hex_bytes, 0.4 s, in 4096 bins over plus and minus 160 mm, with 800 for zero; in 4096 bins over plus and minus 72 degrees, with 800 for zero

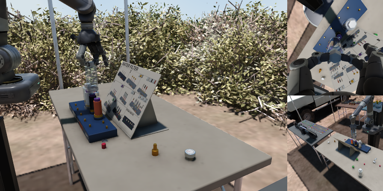R -271 204 1136, 0 100 0, 43 1 90, 25, tips 0 -25 157, 30 95 176, 0 23 159, -30 95 176. Base. Camera 518, -1 31 95, 100 2 0

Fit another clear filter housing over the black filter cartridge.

9089078908087FE745EDF800800800800800800800800800800800800800800800
